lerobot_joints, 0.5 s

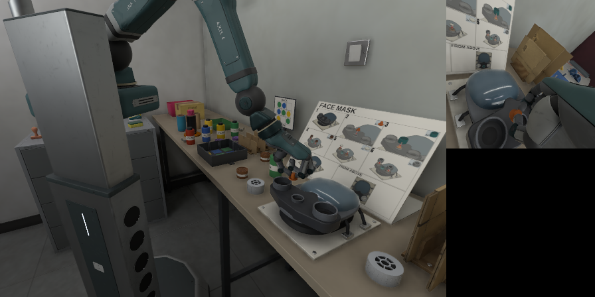R joints 92 51 108 -16 12, 66 -568 127, 12 -2 -99, -19 -98 0, 1, tips 18 34 106, 19 56 108, 7 44 63. Torso joints 781. Base. Camera -492 -613 420, 85 38 -36, 40 -92 -3
{"j1.pos": 91.5, "j2.pos": 50.8, "j3.pos": 108.0, "j4.pos": -16.2, "j5.pos": 11.9, "grip.pos": 1, "thumb_x.pos": 17.8, "thumb_y.pos": 34.1, "thumb_z.pos": 106.3, "index_x.pos": 18.9, "index_y.pos": 56.0, "index_z.pos": 107.8, "middle_x.pos": 6.6, "middle_y.pos": 44.4, "middle_z.pos": 62.8, "t1.pos": 781.0, "forward.pos": 0.0, "left.pos": 0.0, "turn_left.pos": 0.0}

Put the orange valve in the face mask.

{"j1.pos": 94.8, "j2.pos": 54.2, "j3.pos": 102.6, "j4.pos": -14.4, "j5.pos": 11.3, "grip.pos": 0, "thumb_x.pos": 18.3, "thumb_y.pos": 38.7, "thumb_z.pos": 104.5, "index_x.pos": 19.7, "index_y.pos": 51.0, "index_z.pos": 105.3, "middle_x.pos": 6.6, "middle_y.pos": 44.5, "middle_z.pos": 62.8, "t1.pos": 781.0, "forward.pos": 0.1, "left.pos": 0.0, "turn_left.pos": 0.0}
